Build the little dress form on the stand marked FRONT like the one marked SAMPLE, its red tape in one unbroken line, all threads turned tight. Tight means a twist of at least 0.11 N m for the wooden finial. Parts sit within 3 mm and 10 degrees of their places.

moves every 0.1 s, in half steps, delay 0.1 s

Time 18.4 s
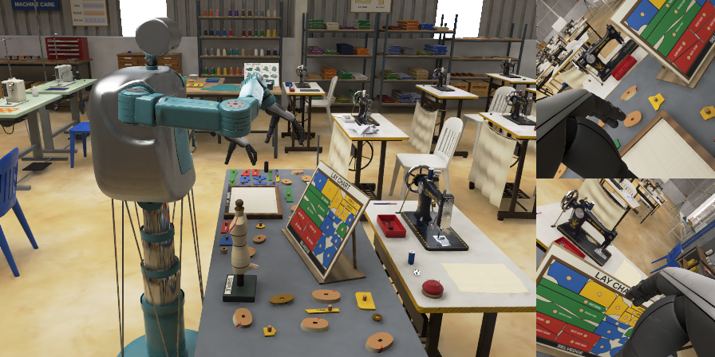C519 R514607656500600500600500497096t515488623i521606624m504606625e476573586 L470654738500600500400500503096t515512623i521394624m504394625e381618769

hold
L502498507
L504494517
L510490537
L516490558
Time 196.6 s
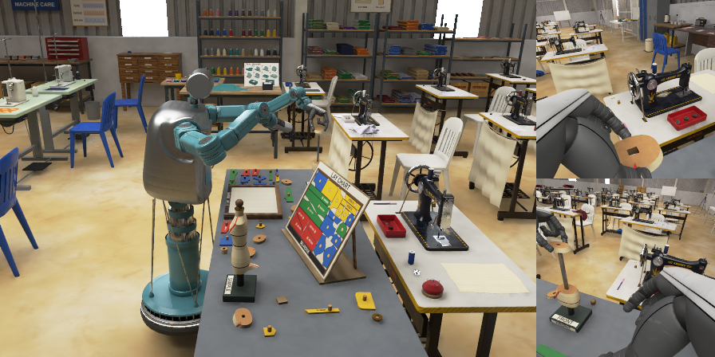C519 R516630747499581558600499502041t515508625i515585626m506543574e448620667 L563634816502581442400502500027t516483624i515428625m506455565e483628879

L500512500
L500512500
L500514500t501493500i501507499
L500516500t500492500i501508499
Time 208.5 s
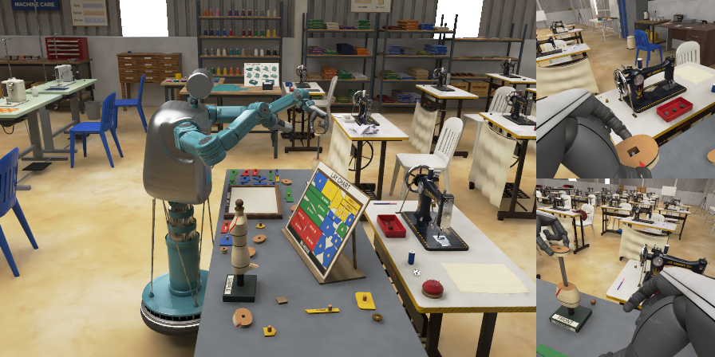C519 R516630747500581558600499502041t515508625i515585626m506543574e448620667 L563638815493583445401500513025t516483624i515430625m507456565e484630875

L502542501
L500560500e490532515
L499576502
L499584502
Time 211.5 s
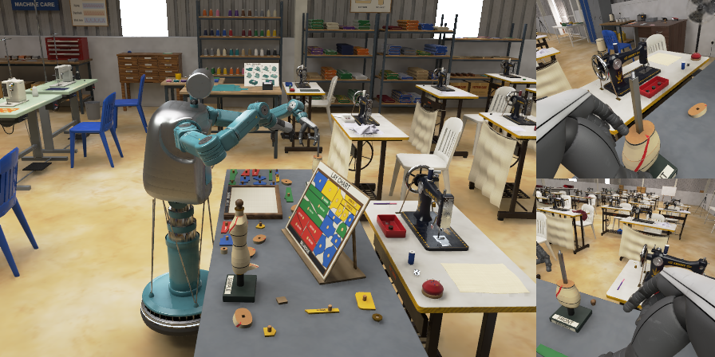C519 R516630747500581558600499502041t515508625i515585626m506543574e448620667 L549654831480585451408501540036t515488624i515418626m507457574e476642890

L444464541503558500500
L441466542503560500500
L437470541501560498500
L434474541500560500500
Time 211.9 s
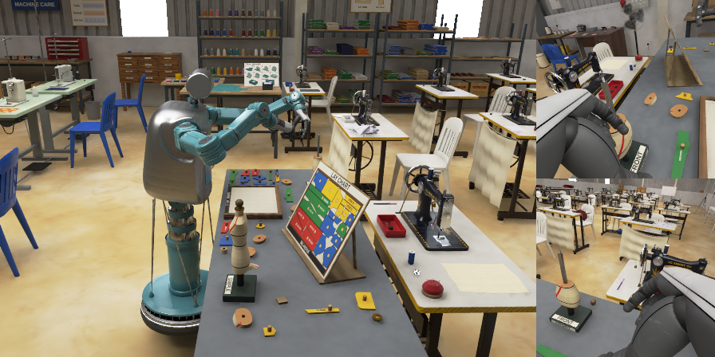C519 R516630747500581558600499502041t515508625i515585626m506543574e448620667 L536647841463586465433501574037t515489624i515417625m507457574e477636891

L431476541502558501500e502466507
L428478541502558501500e493462518
L424480543502556501500e484466528
L416486544500552503500e476474540
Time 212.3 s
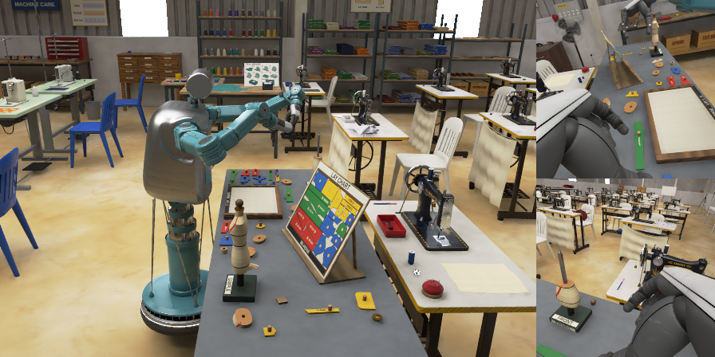C519 R516630747499581558600499502041t515508625i515585626m506543574e448620667 L522642850453587484468501595037t515489624i515417625m507457574e476630893

L411492546500546503500e464482551
L413498544500534503500e455494556
L418502538500524503500e455500553
L438506526500514503500
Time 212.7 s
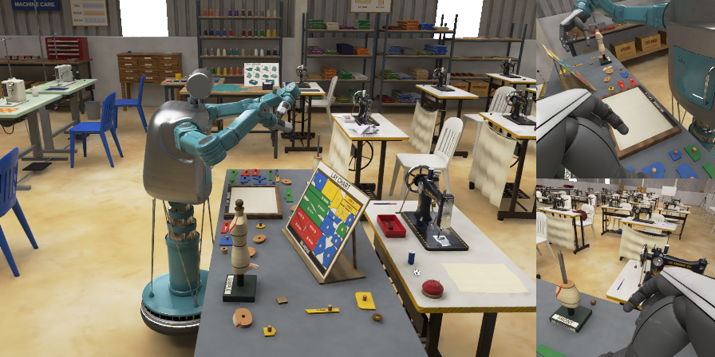C519 R516630747500581559600499502041t515508625i515585626m506543574e448620667 L504639860450586500500500600037t515489624i515417625m507457574e469626903

L460506516
L481504507499502502500
hold
hold
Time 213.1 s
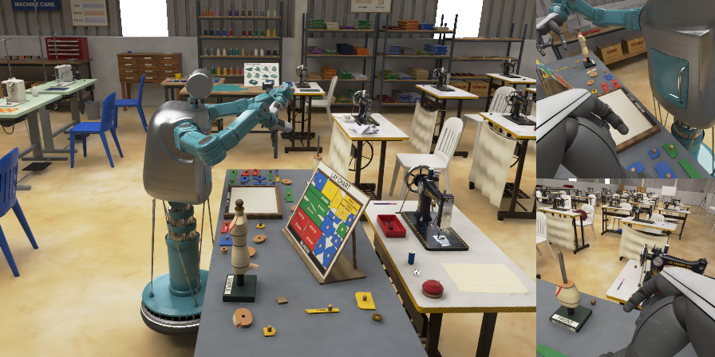C519 R516630747499581558600499502041t515508625i515585626m506543574e448620667 L494640864449586503507500600037t515489624i515417625m507457574e463628910

hold
B500499498
B501495492
B502490482
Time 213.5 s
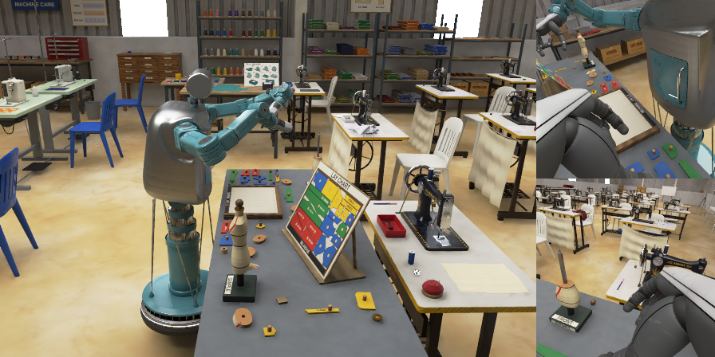C519 R516630747500581558600499502041t515508625i515585626m506543574e448620666 L494640864449586503507501600037t515489624i515417625m507457574e463628910

B503485472
B504480463
B505475455
B505471447
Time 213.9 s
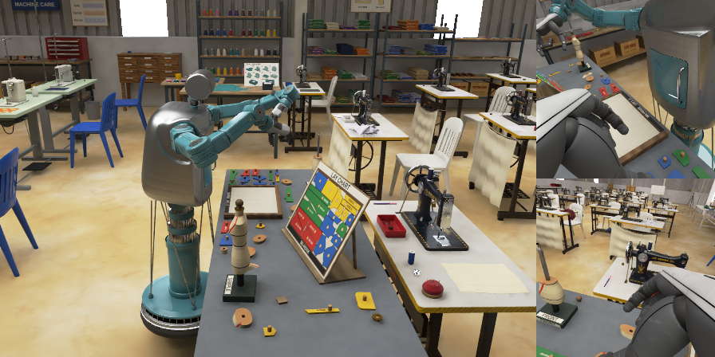C519 R513630732504581558600499494041t515508625i515585626m506543574e439620657 L501641850449586507515501599037t515489624i515417625m507457574e473628898

B506468441
B506465435
B506462429
B506459425
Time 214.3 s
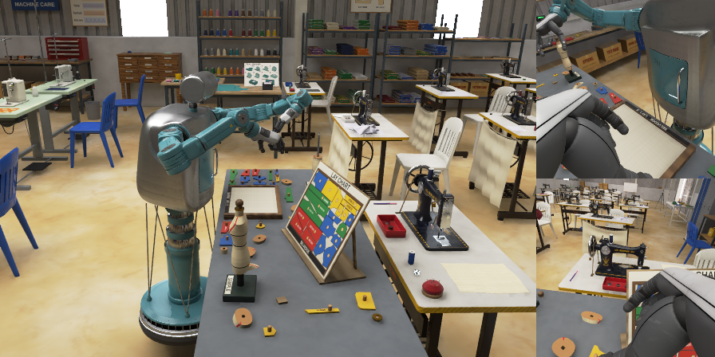C519 R503630698514581557597499477041t515508625i515585626m506543574e416620637 L511641816451586516532501595037t515489624i515417625m507457574e493628868

L498498499500500500500 B507457422
B507457420
B506457419
B506457420
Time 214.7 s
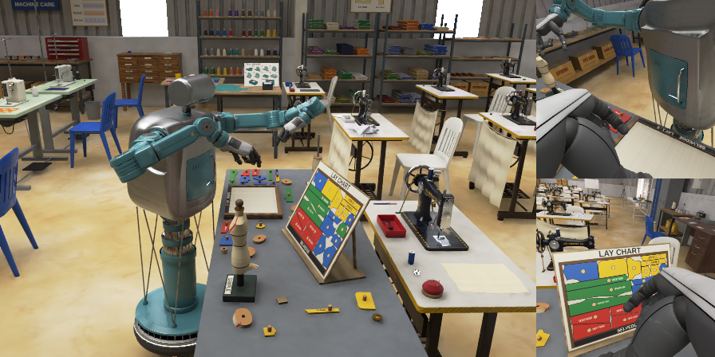C519 R479630656527581552589499454041t515508625i515585626m506543574e381620617 L516640769456586527553501585037t515489624i515417625m507457574e510628824

B507457422
B507459424
B506461428
B506463433
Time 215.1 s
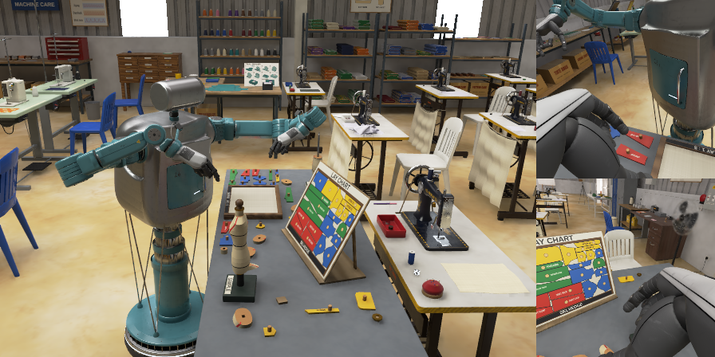C519 R446630620539581544576499434041t515508625i515585626m506543574e341620606 L508640721464586537572501569037t515489624i515417625m507457574e516628776

B506467439
B505471445
B504475453
B504479461
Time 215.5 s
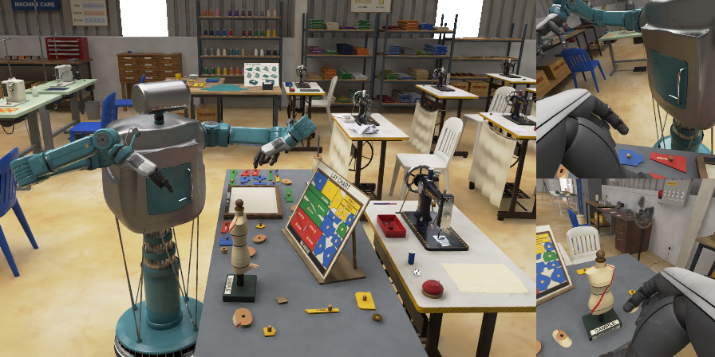C519 R415630598547581536562499421041t515508625i515585626m506543574e309620605 L495640686471586543584501554037t515489624i515417625m507457574e513628739

B504484470
B503489479
R503500503499500502500 B501494488
hold
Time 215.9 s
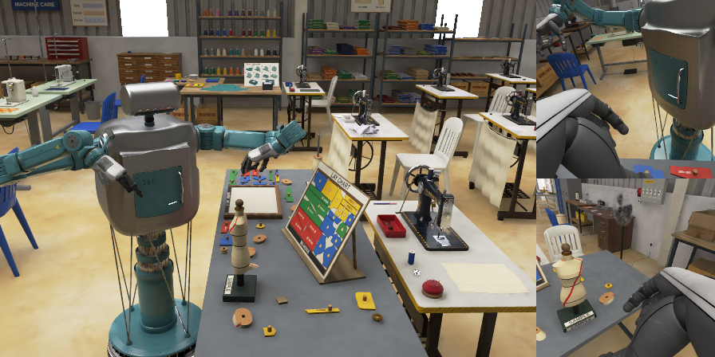C519 R397630590550581531554499416041t515508625i515585626m506543574e293620606 L485640669476586545589501546037t515489624i515417625m507457574e508628720

hold
hold
hold
R498500499
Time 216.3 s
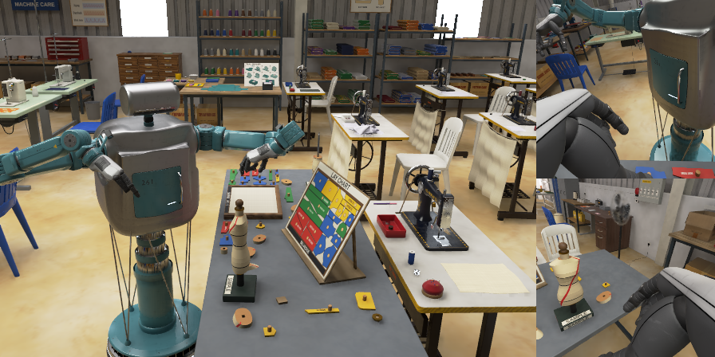C519 R396630590549582530553499415041t515508625i515585626m506543574e292620606 L485640669476586545589501546037t515489624i515417625m507457574e508628719

hold
hold
L500512500
L500528503500504500500
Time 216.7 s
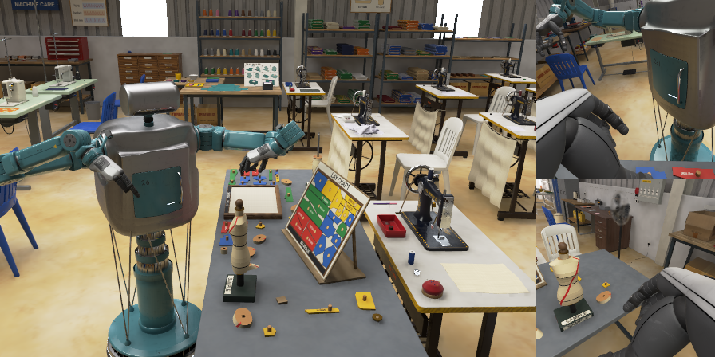C519 R396630590549582530553499415041t515508625i515585626m506543574e292620606 L485641668476586545589501546037t515489624i515417625m507457574e508628719

L503552503500512500500
L503572500502520501500e498512496
L501586496502530501500e496504486
L502590494502540501500e492498469
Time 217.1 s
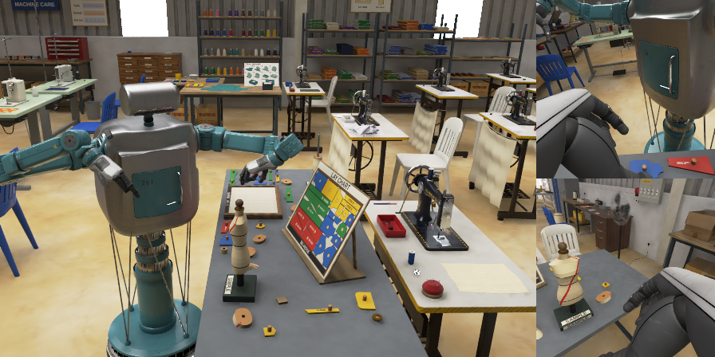C519 R396630590549582530553499415041t515508625i515585626m506543574e292620606 L485653669481585548593501536037t515489624i515417625m507457574e508631719

L501590493503546500500e488500453
L502584491503550500500e483502446
L502580491503552500500e480502441
L502578491503552500500e475498440
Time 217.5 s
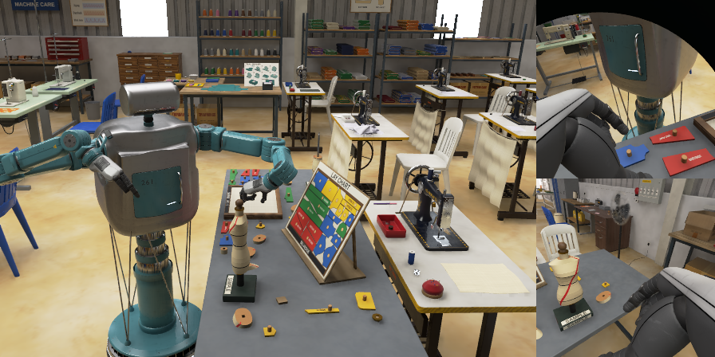C519 R396630590549582530553499415041t515508625i515585626m506543574e292620606 L486672668498584554600502502037t515489624i515417625m507457574e505631710

L502580491504552498500e471502439
L505582491504552498500e467510443
L506582492503544497500e469514447
L506576492501530498500e471512457
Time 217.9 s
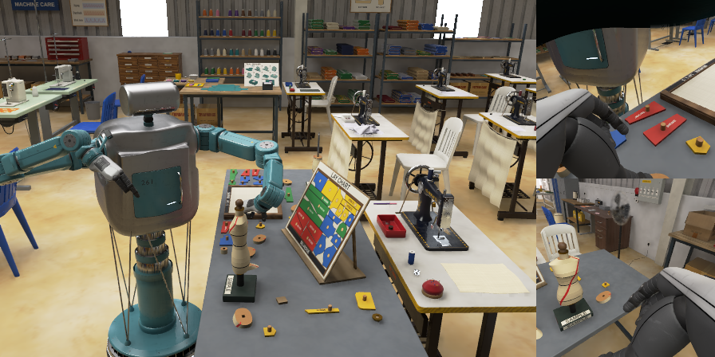C519 R396630590549582530553499415041t515508625i515585626m506543574e292620606 L488689666519582554594502465037t515489624i515417625m507457574e499632696

L504558495500516500500e478510471
L503536497e487508484
L501518498498502499500
L500506500
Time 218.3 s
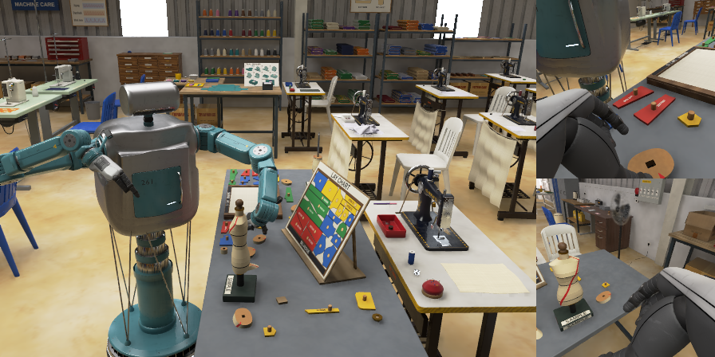C519 R396630590549582530553499415041t515508625i515585626m506543574e292620606 L489700665524582552590502456037t515489624i515417625m507457574e494635690

hold
hold
L503504505
L507510514
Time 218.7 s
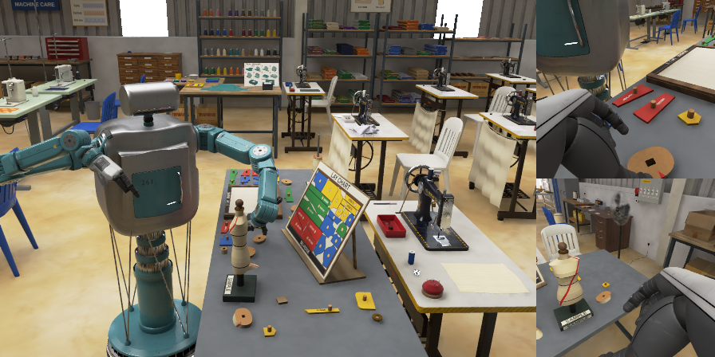C519 R396630590550582530553499415041t515508625i515585626m506543574e292620606 L489700665525582552589501455037t515489624i515417625m507457574e494635690

L512520523
L513528524
L509532518
L504534508
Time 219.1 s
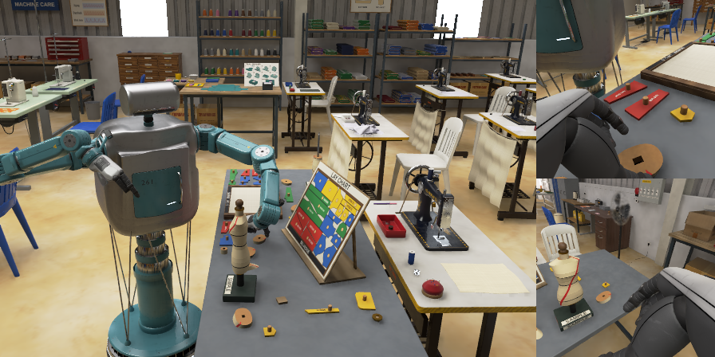C519 R396630590550582530553499415041t515508625i515585626m506543574e292620606 L492705670525582552589501455037t515489624i515417625m507457574e496637692

L500530503
L500522500
L500512500
hold
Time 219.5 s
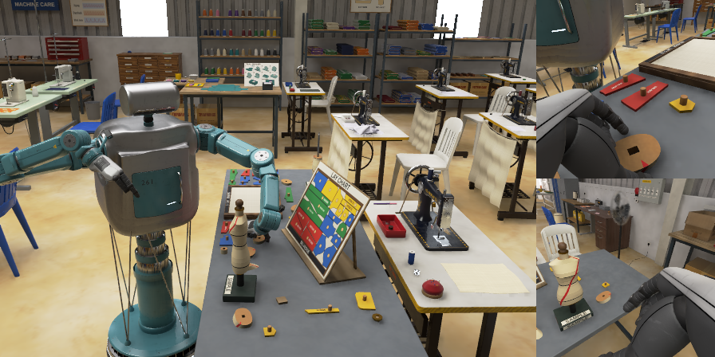C519 R396630590549582530553499415041t515508625i515585626m506543574e292620606 L492710670525582552589501455037t515489624i515417625m507457574e495640692

L500500500
Lt500497500i500503500
Lt500495500i500505500
hold
Lt500496500i500505500
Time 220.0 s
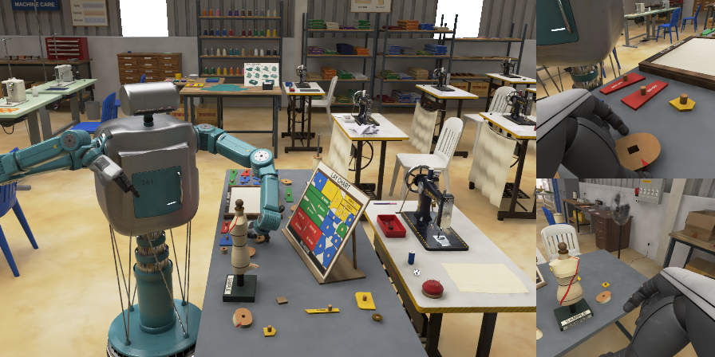C519 R396630590550582530553499415041t515508625i515585626m506543574e292620606 L492710670525582552589501455034t516487624i515420626m507457574e495641692

Lt499496500i500505500
Li500505500
Lt500496500i500505500
Lt500496500i500502500
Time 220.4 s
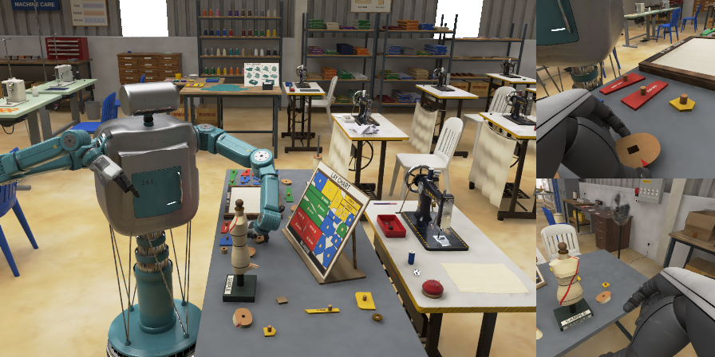C519 R396630590550582530553499415041t515508625i515585626m506543574e292620606 L492710670525582552589501455027t515483624i515425626m507457574e495641692

Lt500497500i500503500
Lt500493499i501508498m500500498
Lt500489498i501512497m500500497
Lt500491498i501510498m500500497
Lt500494499i501505499m500500497
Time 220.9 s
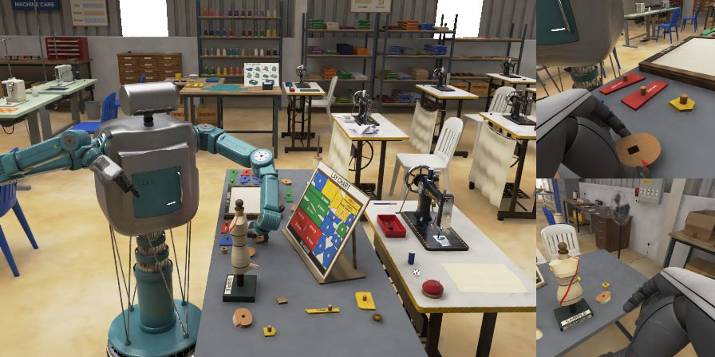C519 R396630590550582530553499415041t515508625i515585626m506543574e292620606 L492710670525582552589501455025t516482624i515428625m507457572e495641692

Lt500496500i501503500m500500497
Lt500495500i500504500m500500497
Lt500494499i500506499m500500497
Lt500495499i500505499m500500497
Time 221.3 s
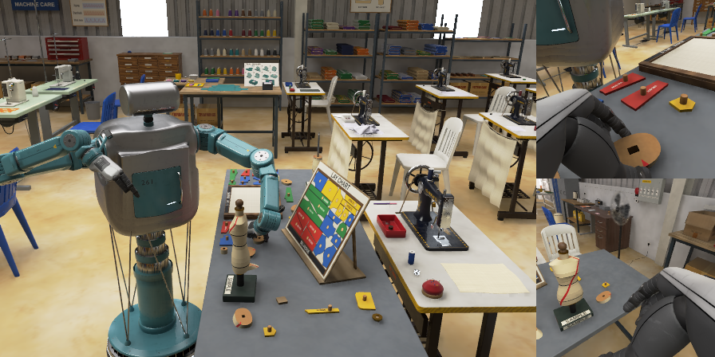C519 R396630590550582530553499415041t515508625i515585626m506543574e292620606 L492710670525582552589501455025t515482624i515427626m507457568e495641692

L500498500t500496499m500499498
L500490500
L500476500t500495499
L498452499500498500500t500493499i501506499e512468508
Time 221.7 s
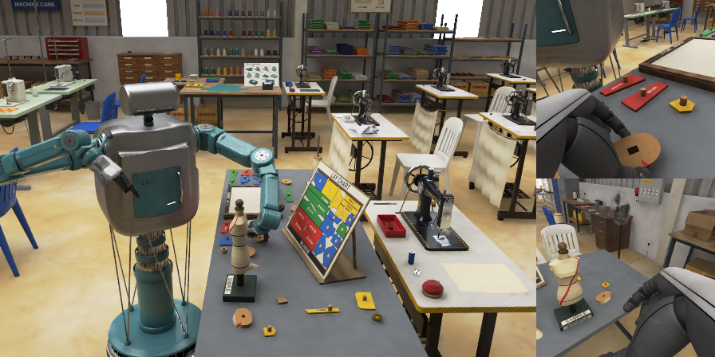C519 R396630590549582530553499415041t515508625i515585626m506543574e292620606 L492709670525582552589501455026t515483624i515428625m507456565e495640692

L498430496500496500500t500492499i501507499m500500499e515456510
L499410492499484502500t500491499i501508498m500499498e517448514
L502400488499472502500t501490499i501510498e516438519
L504402485499458502500t501489499i501511498e515442523
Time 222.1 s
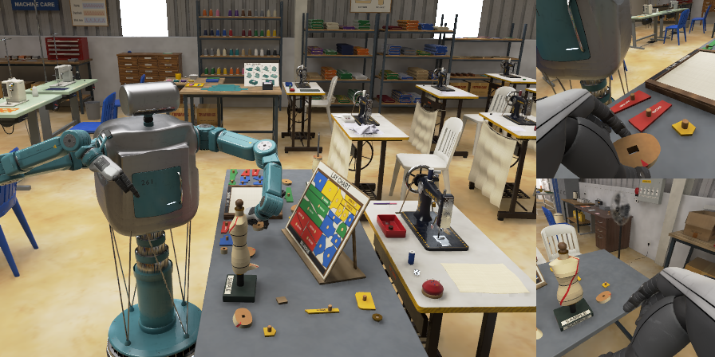C519 R396630590550581530553499415041t515508625i515585626m506543574e292620606 L491693669521582553593501462025t515482624i515428625m507455564e498632695

L507410485499450502500m500500499e515456529
L513420485497444500500
L517428486497442500500
L519436487497440500500t501490498i501509498
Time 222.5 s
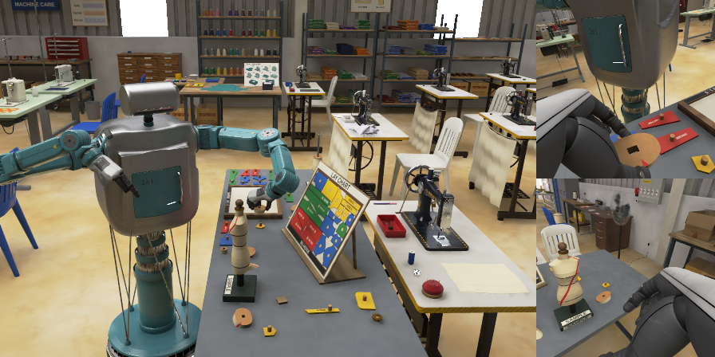C519 R396630590550581530553499415041t515508625i515585626m506543574e292620606 L493674666500584555600501499025t515482624i515428625m507455563e502621701

L522442487499438502500t501494499i501505499
L525448489499438502500t500496500i500504500m500500501
L529450491498440499500m500501502
L531454492498440499500t500495499i501506499
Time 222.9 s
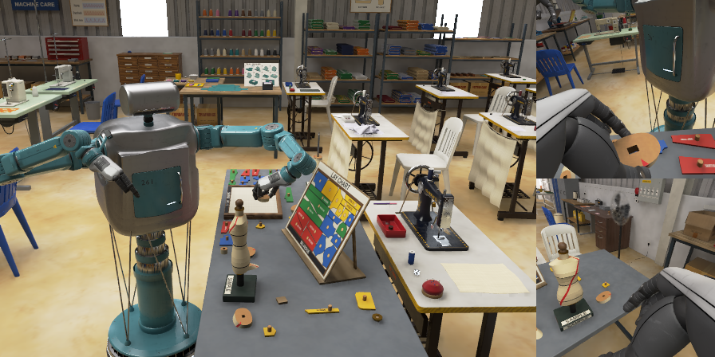C519 R396630590550581530553499415041t515508625i515585626m506543574e292620606 L497662663476584548590501543026t515482624i515427625m507455563e505618710

L531456492498438499500i501505499
L531458492500438500500t500496499m500500501e509480560
L533460492500440500500
L535462493500440500500t500494499
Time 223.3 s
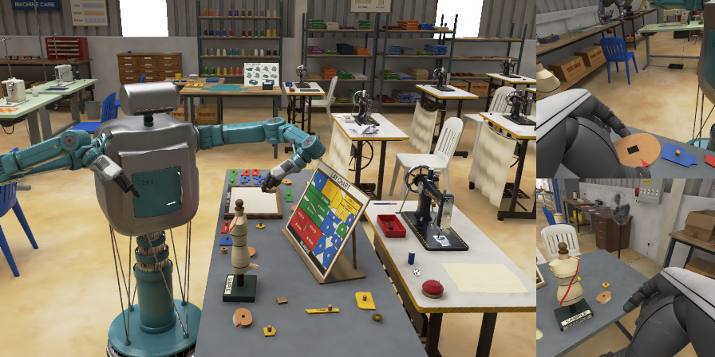C519 R396630590550581530553499415041t515508625i515585626m506543574e292620606 L502653660458585533563501578026t515482624i515428625m507456565e508614723

L536464494500440500500t501493499i501506499m500500499
L539464494499438502500t501492499i501508499
L541464492499438502500t501491499i501509498m500499498
L541466492500440500500t501490499i501510498e493490554
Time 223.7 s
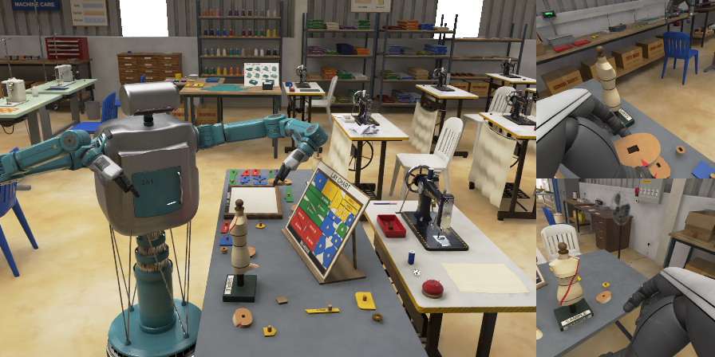C519 R396630590550581530553499415041t515508625i515585626m506543574e292620606 L510645658447584511522501597025t515482624i516428625m507456564e509613735

L541466492500442500500t501489499i501511498
L543466492500440503500i501510498m500500499
L546468492500440503500
L548468493499442502500
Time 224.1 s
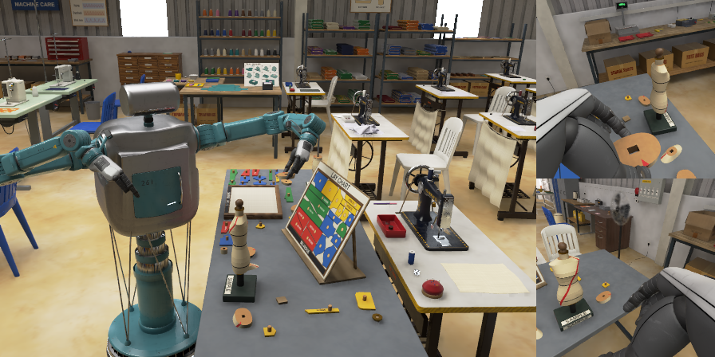C519 R396630590550581530553499415041t515508625i515585626m506543574e292620606 L519638655447584488479501598025t516482624i515428625m507455563e508611746

L549468492499442502500
L550468490499444502500
L552470489497446503500e495484509
L550474490497452503500
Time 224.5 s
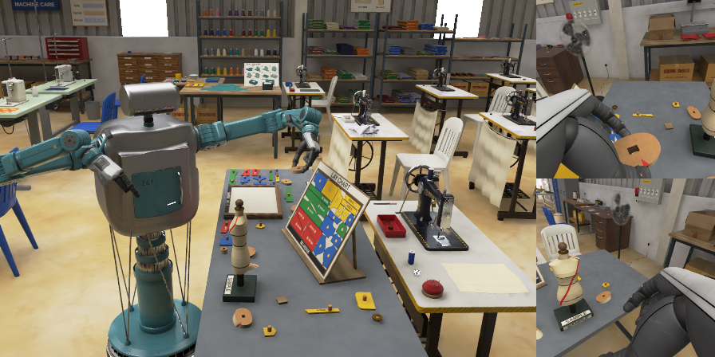C519 R396630590550581530553499415041t515508625i515585626m506543574e292620606 L530631653455583466441501581025t516482624i515428625m507455563e506610751

L545480491497460500500
L533490492500474500500
L522498493500486500500
L511502496t500493499i500507499
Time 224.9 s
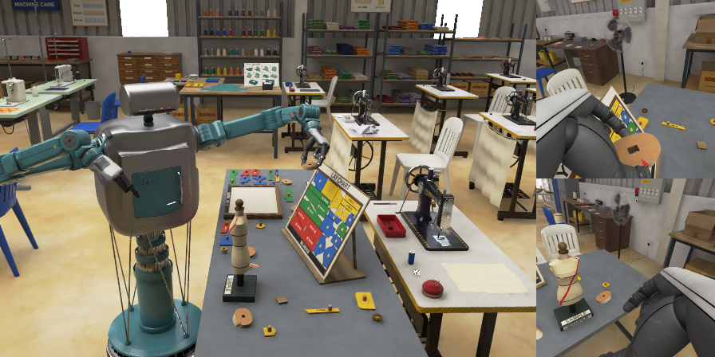C519 R396630590549582530553499415041t515508625i515585626m506543574e292620606 L539627650464582455423501564025t516482624i515428625m507455563e506608751

Lt500496499i500503499m500500501
Lm500500502
Lm500501502
Lt500495500i501506500 B500501501
Lt500493499i501507499 B499504506
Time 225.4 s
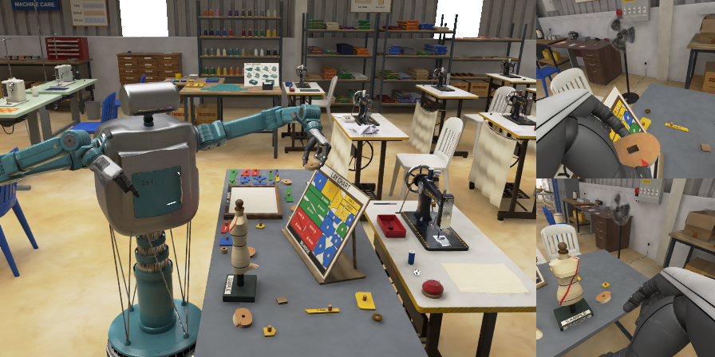C519 R396630590550581530553499415041t515508625i515585626m506543574e292620606 L540628650465582455422501563026t516482624i515427625m507456565e506607750

L502500501t500492499i501508499m500500499 B497510517
Lt500493499i500507499 B494517530
Lt500495499i500505499 B491525542
Lt500496500i500504500m500500501 B488531552
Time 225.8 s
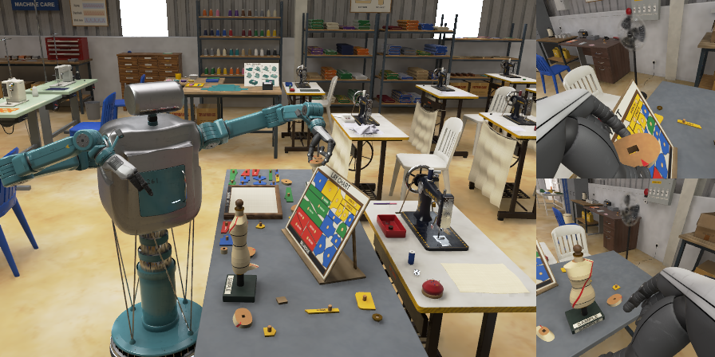C519 R408630595548581533559499419041t515508625i515585626m506543574e300620606 L547628665468582453418501558025t515482624i515428625m507456564e507607760

B487536561
B485539568
Lm500500501 B484542573
B483544575
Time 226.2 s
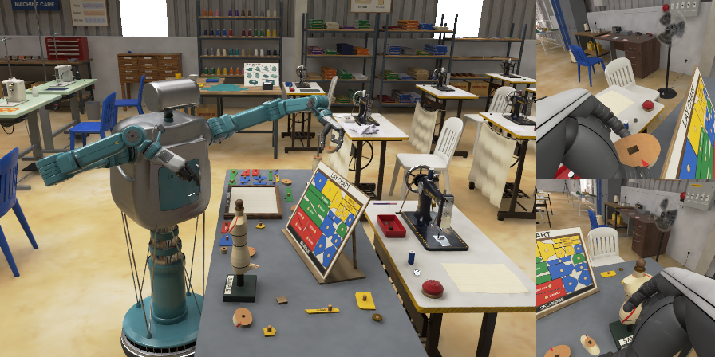C519 R441630619540581542573499432041t515508625i515585626m506543574e331620608 L565628714477582447409501541026t515482624i515427626m507456565e507607797

B483544576
B483543575
B484541571
B485538565
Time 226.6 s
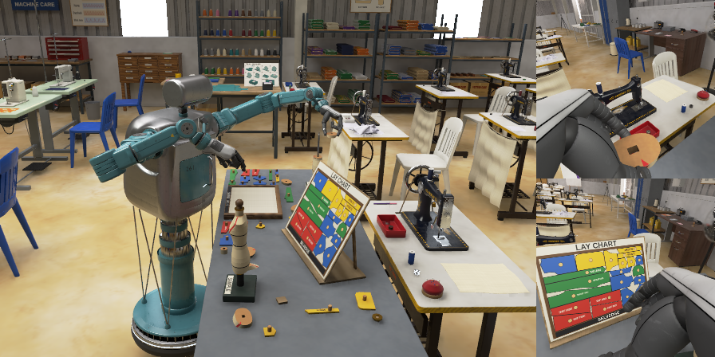C519 R473630654529582550587499450041t515508625i515585626m506543574e369620618 L572628775490582443402501519026t515482625i515427626m507456566e497607842

B487533558
B489528549
B492522538
B495515527
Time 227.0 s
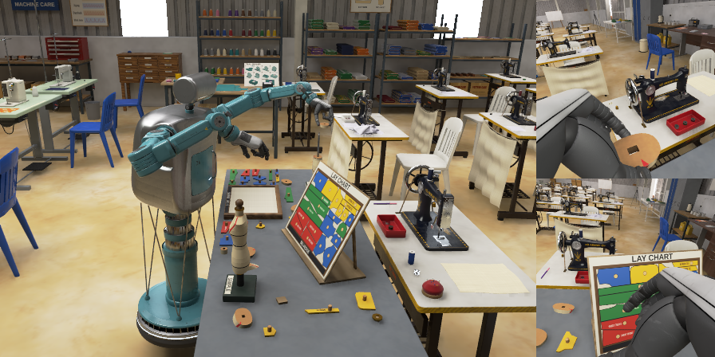C519 R491630684521582554594499465041t515508625i515585626m506543574e396620633 L568628820500582442400501502026t515482625i515427626m507456566e482607876

B498508514
hold
hold
hold
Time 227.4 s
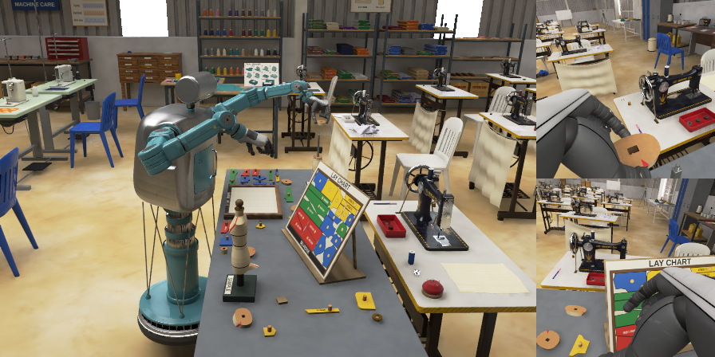C519 R494630691519582555595499469041t515508625i515585626m506543574e404620638 L567628829502582442400501499026t515482625i515427626m507456566e477607885

hold
hold
L498502493
L496504486
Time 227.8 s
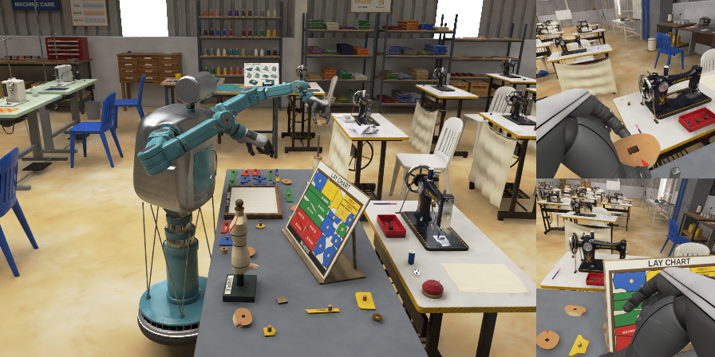C519 R494630691519582555595499469041t515508625i515585626m506543574e403620637 L567628829502582443400501499026t515482625i515427626m507456566e477607885

L493508478
L491512471
L489516467498502499500
L489518464
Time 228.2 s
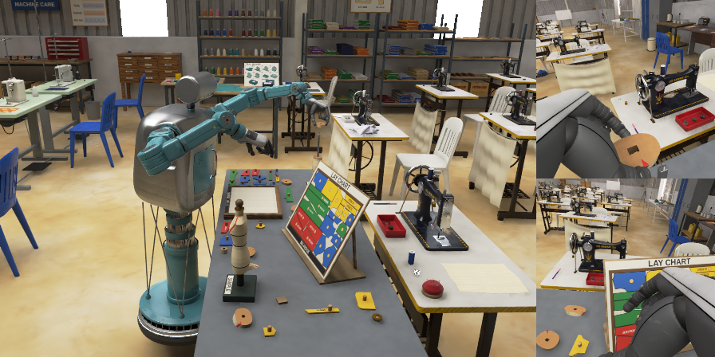C519 R494630691519582555595499469041t515508625i515585626m506543574e403620637 L565630824502582443400501499026t515482625i515427626m507456566e477608885

L490518465
L492516469
L494512479
L495510488
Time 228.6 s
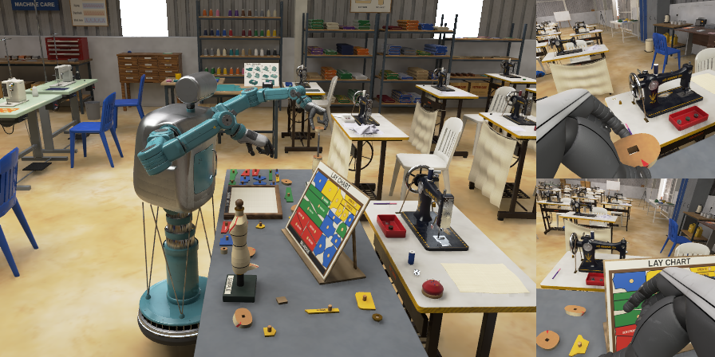C519 R494630691519582555595499469041t515508625i515585626m506543574e403620637 L563633817502582442400502500026t515482625i515427626m507456566e477608884

L497510495
L500510500
L500512500
L500514500
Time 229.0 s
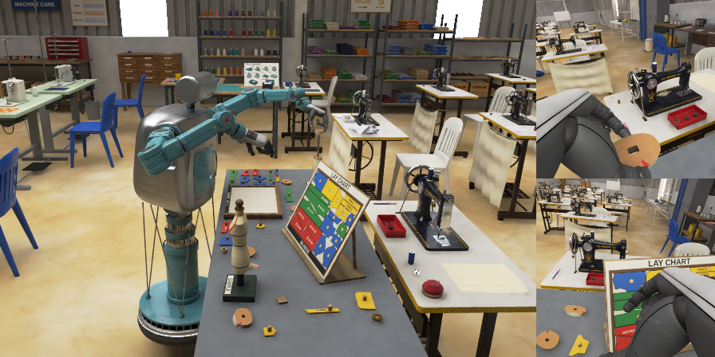C519 R494630691519582555595499469041t515508625i515585626m506543574e403620637 L563635816502581442400502500026t515482625i515427626m507456566e477609884

L500514500
L500518500
L500526500t499496499i501505499
L500536500
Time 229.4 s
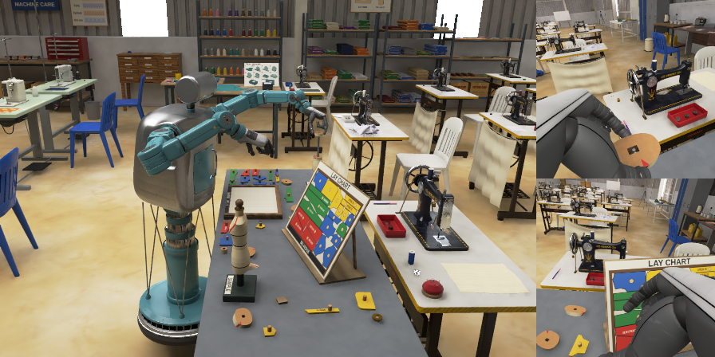C519 R494630691519582555595499469041t515508625i515585626m506543574e403620637 L563638816502581442400502500026t515482625i515427626m507456566e477610885

L502552501e496508505
L499568502
L499576502t500494499
L499578502t500493499i501506499
